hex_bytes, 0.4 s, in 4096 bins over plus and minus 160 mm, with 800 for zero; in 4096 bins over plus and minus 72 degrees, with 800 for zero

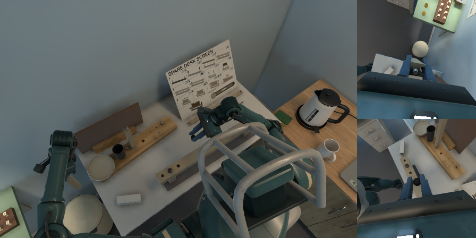R 64 930 471, -62 76 -20, -30 0 95, 20. L -439 915 296, -32 91 -28, -65 0 76, 27. Base. Camera 1220, 0 86 51, 100 0 0

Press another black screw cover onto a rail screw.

4D27BE4EB80A7FC7E6FFF800800800800800800FC9800800800
